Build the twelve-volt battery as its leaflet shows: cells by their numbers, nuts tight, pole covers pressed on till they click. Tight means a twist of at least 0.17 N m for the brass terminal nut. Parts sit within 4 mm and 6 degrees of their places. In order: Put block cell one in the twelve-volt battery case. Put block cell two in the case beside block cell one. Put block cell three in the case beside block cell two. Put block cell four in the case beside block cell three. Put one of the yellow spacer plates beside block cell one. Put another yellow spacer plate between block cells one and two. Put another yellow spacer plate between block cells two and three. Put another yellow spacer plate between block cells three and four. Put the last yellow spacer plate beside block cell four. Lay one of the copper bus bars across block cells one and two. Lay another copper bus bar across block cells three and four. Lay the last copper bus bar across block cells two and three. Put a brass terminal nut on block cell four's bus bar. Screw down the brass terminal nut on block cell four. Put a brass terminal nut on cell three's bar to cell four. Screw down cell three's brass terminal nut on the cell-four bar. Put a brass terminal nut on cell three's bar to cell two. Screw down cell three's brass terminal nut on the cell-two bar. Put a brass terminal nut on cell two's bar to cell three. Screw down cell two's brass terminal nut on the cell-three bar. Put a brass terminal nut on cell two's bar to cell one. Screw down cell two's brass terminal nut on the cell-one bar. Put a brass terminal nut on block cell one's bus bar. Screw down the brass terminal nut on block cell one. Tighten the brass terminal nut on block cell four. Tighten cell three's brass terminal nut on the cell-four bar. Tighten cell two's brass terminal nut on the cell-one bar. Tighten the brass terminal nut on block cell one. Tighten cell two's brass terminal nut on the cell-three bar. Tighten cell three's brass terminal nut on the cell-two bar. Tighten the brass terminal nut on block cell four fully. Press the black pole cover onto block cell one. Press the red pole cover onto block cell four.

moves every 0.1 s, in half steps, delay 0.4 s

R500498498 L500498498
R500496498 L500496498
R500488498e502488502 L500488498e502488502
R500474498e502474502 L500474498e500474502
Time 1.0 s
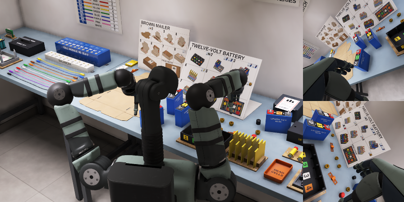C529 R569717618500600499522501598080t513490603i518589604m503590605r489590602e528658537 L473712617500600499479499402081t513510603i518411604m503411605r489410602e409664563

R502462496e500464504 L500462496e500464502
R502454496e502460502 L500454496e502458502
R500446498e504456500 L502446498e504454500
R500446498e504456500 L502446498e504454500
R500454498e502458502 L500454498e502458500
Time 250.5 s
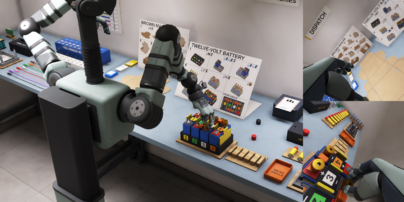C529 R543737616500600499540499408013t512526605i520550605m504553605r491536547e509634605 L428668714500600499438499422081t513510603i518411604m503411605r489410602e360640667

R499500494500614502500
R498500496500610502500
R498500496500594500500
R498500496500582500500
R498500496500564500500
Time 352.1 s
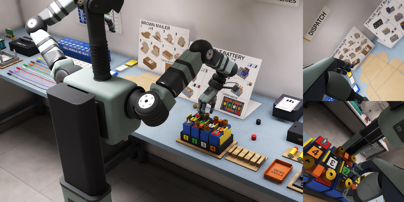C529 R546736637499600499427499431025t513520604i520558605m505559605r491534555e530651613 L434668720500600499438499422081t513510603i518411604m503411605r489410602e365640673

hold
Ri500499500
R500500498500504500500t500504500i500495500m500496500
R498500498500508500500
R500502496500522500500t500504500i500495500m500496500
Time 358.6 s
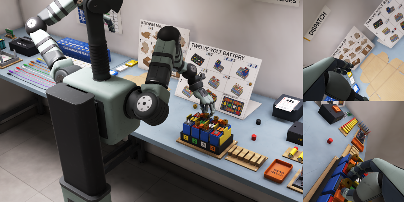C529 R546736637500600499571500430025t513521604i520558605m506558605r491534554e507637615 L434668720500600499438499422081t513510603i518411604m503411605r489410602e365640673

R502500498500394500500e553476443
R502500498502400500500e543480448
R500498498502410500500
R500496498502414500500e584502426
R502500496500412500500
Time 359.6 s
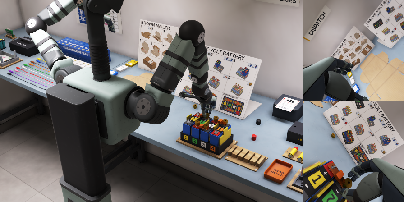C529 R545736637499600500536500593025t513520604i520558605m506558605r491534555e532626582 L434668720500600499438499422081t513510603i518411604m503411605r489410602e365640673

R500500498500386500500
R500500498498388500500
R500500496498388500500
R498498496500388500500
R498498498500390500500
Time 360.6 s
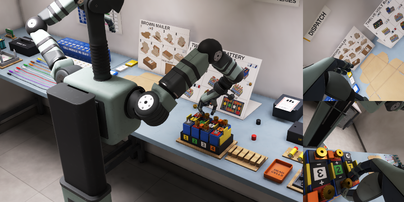C529 R546736637499600500400499492025t513520604i520558605m506558605r491534555e540647600 L434668720500600499438499422081t513510603i518411604m503411605r489410602e365640673

R498498496498414500500
R498498496500458500500
hold
hold
hold
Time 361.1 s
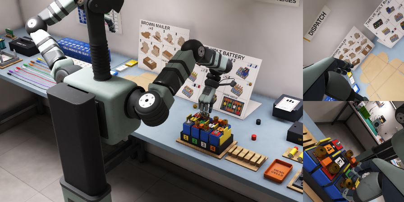C529 R547736637500600499456499410025t513520604i520558605m506558605r491534555e521653619 L434668720500600499438499422081t513510603i518411604m503411605r489410602e365640673

hold
R498498498
R498498498
R500500498
hold
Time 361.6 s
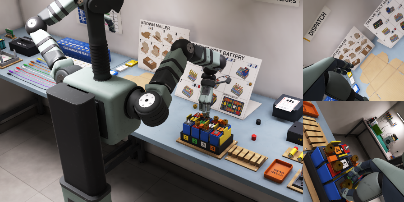C529 R547736637500600499465499406025t513520604i520558605m506558605r491534555e519653620 L434668720500600499438499422081t513510603i518411604m503411605r489410602e365640673

R500500496
hold
Ri500499500m500498500
R500500496500504500500t500504500i500496500m500495500
R500502496500510500500
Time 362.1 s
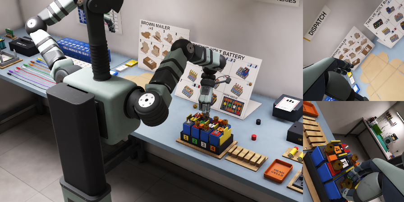C529 R547736637500600499464499407025t513520604i520558605m506558605r491534555e519653620 L434668720500600499438499422081t513510603i518411604m503411605r489410602e365640673

R500502496500526500500i500496500m500495500
R500500496500546500500t500503500i500496500m499500500
R502500496502576500500t500503500
R502500496502602500500i500501500
R500498496500612502500t501509497i499495498m500492497r500500499
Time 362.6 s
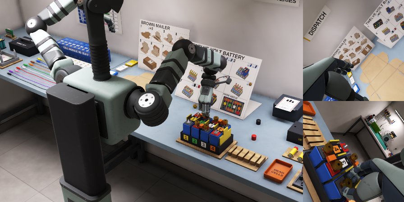C529 R546737637500600499456499410018t513524604i520555605m506554605r491534555e523653618 L434668720500600499438499422081t513510603i518411604m503411605r489410602e365640673

R498498496500616502500t502519493i498489496m500488495r500500497
R498498496502616500500t502519493
R498498496502616500500i499490497m499489496
R498498498500614500500t502519493m499488496r500500498
R498498498500614500500r500500498e504456431
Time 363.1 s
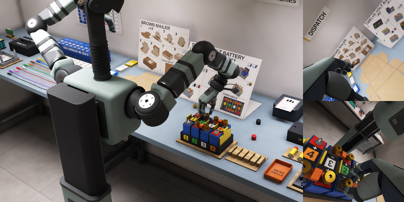C529 R546737637499600499402499479014t513526604i520552605m505554605r491534554e540648601 L434668720500600499438499422081t513510603i518411604m503411605r489410602e365640673

R498498498502614500500t503519493i498492497m500490495r500500498
R500498498502614500500t503518494m500490496r500500498
R500498498500614500500
R500498500500614500500t502518493r500501498
R500498498500610500500t502516494i499492497r500501498
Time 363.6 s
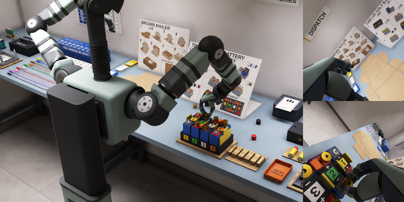C529 R545737637499600500435499576013t512526604i520551605m504553605r491534551e542635582 L434668720500600499438499422081t513510603i518411604m503411605r489410602e365640673

R500498498500608500500t502515495i499493498m500491496e457474532
R500500498500598498500t501514496r500501498e471488533
R500498498500588498500t501513496e470498545
R500498498500584500500r500501499
R500498498500588500500t501512496e439506584
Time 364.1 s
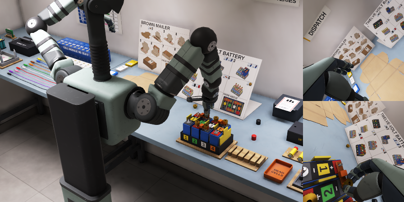C529 R545737637498600500533501594013t513527604i520552605m505553606r491535548e533626582 L434668720500600499438499422081t513510603i518411604m503411605r489410602e365640673

R500498498500590500500i499493498m500492496
R502498498500594500500t500511496
R502498498500604500500e452530567
R502498498500614500500t501513496m500492497e479542556
R502498496500616500500t501515495m500491497
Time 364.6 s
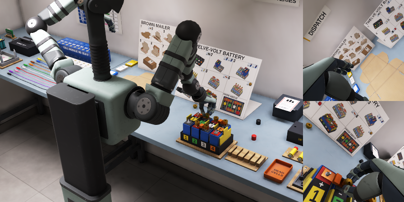C529 R545737637499600500588501548013t513527604i520552605m505553606r491536547e523626594 L434668720500600499438499422081t513510603i518411604m503411605r489410602e365640673

R502498496500618500500t501516494i499493497m500491496
R500498496500616500500
R500498496500616500500t502515495i499494498m499491496
R500498496500616500500
R500498496500616500500t503517494i499493498m499489495e511558527
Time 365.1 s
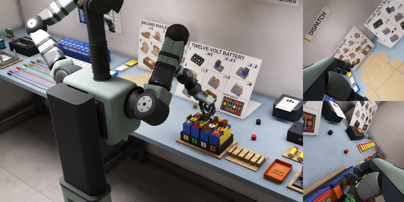C529 R546737637500600499582500443013t513526604i520551605m506553605r491536547e514637613 L434668720500600499438499422081t513510603i518411604m503411605r489410602e365640673

R500498496502612502500e518546516
R498496496500592502500m499490496
R498498496500548502500t504516495i498494498
R498498498500512500500
Rt505514495i498495498
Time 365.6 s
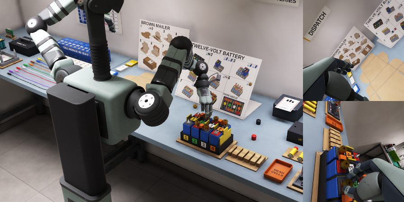C529 R546737637500600499489499401013t512526604i520551605m505553605r491536547e519651620 L434668720500600499438499422081t513510603i518411604m503411605r489410602e365640673

R498498496t505513496
Rt503507498i499496499m500495498
Rt500501500i500499500m500499500
R498496496t500499500i500501500m500501500
Rm500501500
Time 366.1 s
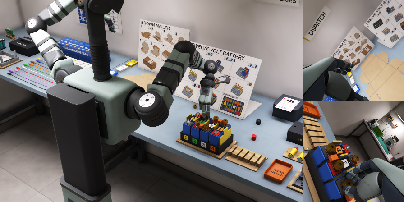C529 R546737638500600499468499405013t511527604i520552605m504553605r491536547e521654620 L434668720500600499438499422081t513510603i518411604m503411605r489410602e365640673

Rt500499500i500501500
R500500496m500501500
Rt500496500i500504500m500504500
Rt501494500i500508499m500506499r500499504
Ri499509499m501505499
Rt502496501i499505500m501503500r500499504
Ri499501500r500499505
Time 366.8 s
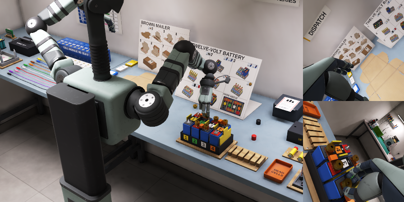C529 R546737638500600499468499405018t510524604i521554605m504556606r491536547e521654620 L434668720500600499438499422081t513510603i518411604m503411605r489410602e365640673

hold
R500490496r500499504
R500468496i500499501
R498460498500488500500
R496470504500462500500
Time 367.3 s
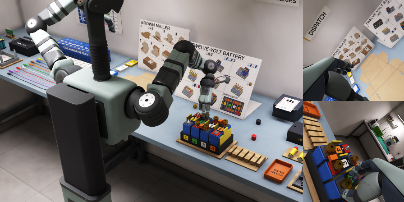C529 R546737638499600499468499405030t512518605i520562605m505561605r491534553e521654620 L434668720500600499438499422081t513510603i518411604m503411605r489410602e365640673

R497484512500436500500
R498492518500416500500
R496498522500404500500
R496500524502402500500
R496502524502404500500e480466484
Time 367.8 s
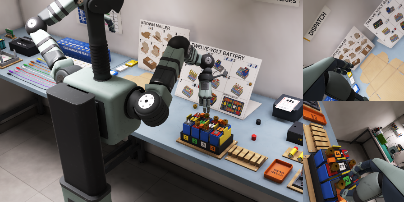C529 R546730639500600499493499400030t512518605i520561606m505561606r491534555e513648621 L434668720500600499438499422081t513510603i518411604m503411605r489410602e365640673

R496502526500404500500e502472480
R497502530500404500500e510474479
R497504534502404500500
R496506539502404500500
R494508543502404500500
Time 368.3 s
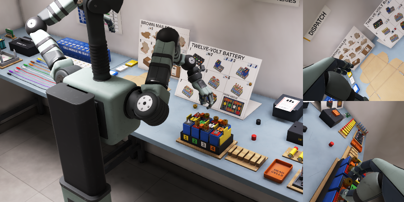C529 R545730646500600499574499433030t512518605i520561606m505561606r491534555e506638617 L434668720500600499438499422081t513510603i518411604m503411605r489410602e365640673

R492510549502404500500
R493514559502406500500
R493518575502410498500
R490526593500416498500
R488536608500432500500
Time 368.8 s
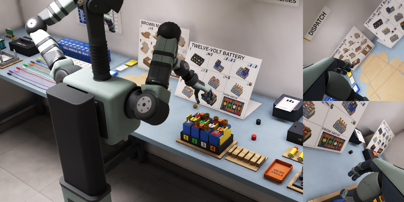C529 R544732657500600499600501507030t512518605i520561606m505561606r491534555e507632612 L434668720500600499438499422081t513510603i518411604m503411605r489410602e365640673

R488546614500454500500
R488552610502474500500
R487558598e505604552
R491560575500498500500e500602542
R494554543e495582531
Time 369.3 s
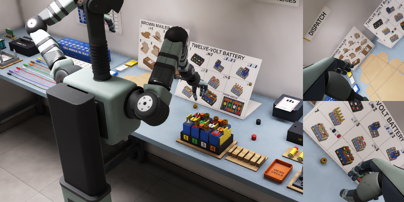C529 R541741684500600499567501575030t512518605i520561606m505561606r491534555e514642617 L434668720500600499438499422081t513510603i518411604m503411605r489410602e365640673

R497536516
R498516502
R500502498502500500500
hold
hold
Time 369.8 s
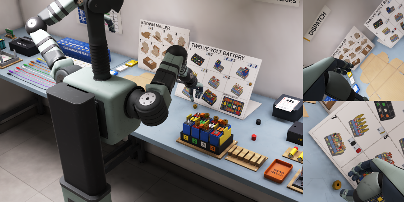C529 R538755702500600499563501578030t512518605i520561606m505561606r491534555e513663626 L434668720500600499438499422081t513510603i518411604m503411605r489410602e365640673

hold
hold
R502498498
hold
R502498496
hold
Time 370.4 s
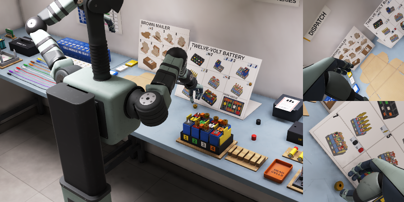C529 R538756702500600500563500578030t512518605i520561606m505561606r491534555e513664627 L434668720500600499438499422081t513510603i518411604m503411605r489410602e365640673

hold
R498518498
R498536500t500499500i500501500m500501500
R498542498e512548505
R500532498e512538501
R502518496
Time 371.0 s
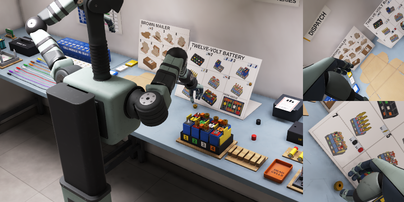C529 R539757702500600500563500578030t512518605i520561606m505561606r491534555e513665627 L434668720500600499438499422081t513510603i518411604m503411605r489410602e365640673

hold
R500498496
hold
Rt500504500i500497500m500498500
Rt500507500i500493500m500494500
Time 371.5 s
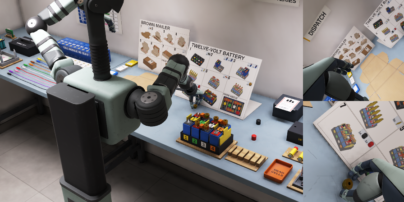C529 R538764702500600500563500578032t512517605i520561606m505562606r491534555e515672627 L434668720500600499438499422081t513510603i518411604m503411605r489410602e365640673

hold
Rt500506500i500493500m500494500
Rt500505500i500493500m500494500
Rt500506500i500493500m500494500
Rt500501499i500498499m500494499
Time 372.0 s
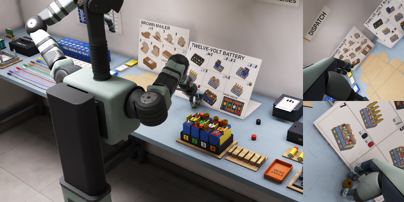C529 R538764702500600500563500578024t512521605i520557606m505559606r491534555e515672627 L434668720500600499438499422081t513510603i518411604m503411605r489410602e365640673

Rt501508497i499496498m500498498
Rt502514495i499494497m500496497r500500498
Rt502519494i499492497m500495497
R500494496500498500500t502516495r500500497
R499472492500490500500m500493497
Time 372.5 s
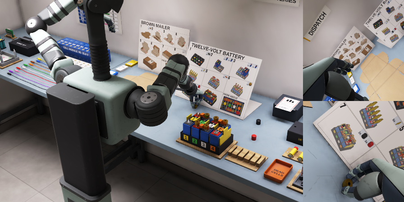C529 R538764702500600500563500578016t512524605i520552606m505552606r491534555e515672627 L434668720500600499438499422081t513510603i518411604m503411605r489410602e365640673

R501448484500478500500i498491497r500500498
R501436466500446500500r500500498
R499440448500416500500
R499446440500402502500r500500498
R498454438500396502500
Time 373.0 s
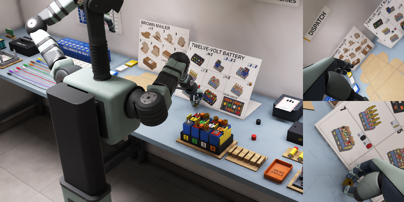C529 R538759701500600500556500583013t513526604i521551605m505553605r492534552e517665625 L434668720500600499438499422081t513510603i518411604m503411605r489410602e365640673

R498460438500394502500r500501498
R498464438500394500500
R501468440500394500500
R500470438500392500500r500501498
R500472436500394500500
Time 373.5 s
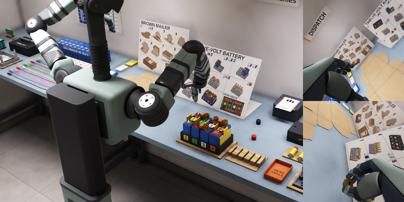C529 R538745686499600500473500596013t513526604i521551605m505553605r492534550e532652612 L434668720500600499438499422081t513510603i518411604m503411605r489410602e365640673

R500474438500394500500
R500476438498394500500
R500478438498396500500
R500480438500396498500
R500480438500394498500
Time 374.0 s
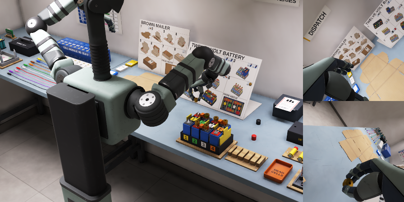C529 R537737671499600500405499531013t513526604i521551605m505553605r491536547e538659609 L434668720500600499438499422081t513510603i518411604m503411605r489410602e365640673

R498482438498394498500
R499486440498396498500e464472523
R499490444498400498500e443452531
R497496448498408498500e423458541
R499510462498438500500e433486538
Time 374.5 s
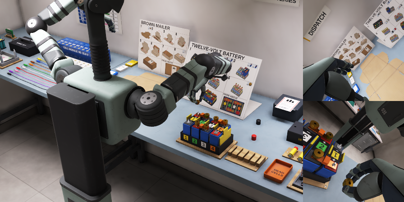C529 R538731656499600500420500439013t513526604i521551605m505553605r491536547e537665612 L434668720500600499438499422081t513510603i518411604m503411605r489410602e365640673

R498520478498468500500e449500531
R501518488500488500500e468506519
Re489504507
hold
hold
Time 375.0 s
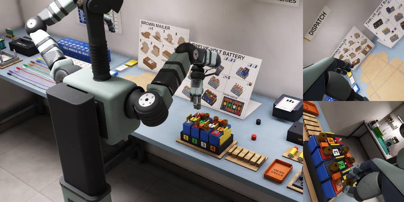C529 R537732645500600499475499403013t513526604i521551605m505553605r491536547e521657621 L434668720500600499438499422081t513510603i518411604m503411605r489410602e365640673

R500500496500500500500
hold
hold
R499502494
R499504494e494498503
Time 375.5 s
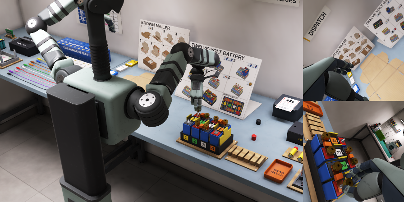C529 R538733645500600499476499403013t513526604i521551605m505553605r491536547e519657622 L434668720500600499438499422081t513510603i518411604m503411605r489410602e365640673

R499504494e492496503
R499504494e494498503
R498508496e498500502
R500506496
hold
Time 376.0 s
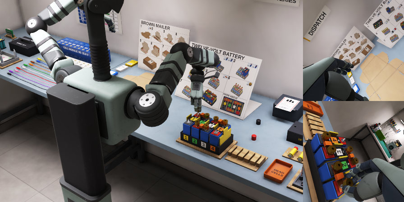C529 R538734645500600499476499403013t513526604i521551605m505553605r491536547e517657623 L434668720500600499438499422081t513510603i518411604m503411605r489410602e365640673

hold
R500500496
hold
R500502496500502500500t502517494i498490497r500501500
R500506496500506500500t502518494m500492497
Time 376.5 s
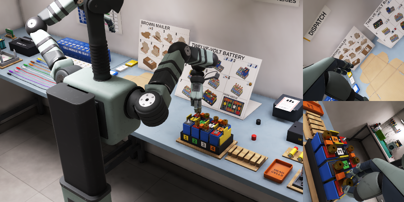C529 R538735645500600499476499403013t513526604i521551605m505553605r491536547e516657623 L434668720500600499438499422081t513510603i518411604m503411605r489410602e365640673

R500506496500516500500e517496490
R500502496500532500500
R499502494502556500500
R499502494502586500500
R500500496500608502500
R500500496500616502500
R498500496502618500500
